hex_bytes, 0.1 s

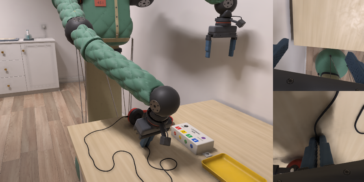R 30 406 678, -24 89 40, -86 0 -51, 7. L 367 148 987, 0 100 0, -95 0 -30, 110. Camera 422, 0 31 95, 100 0 0

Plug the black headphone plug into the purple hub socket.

7B480076B800800800FFF800800800800800800000
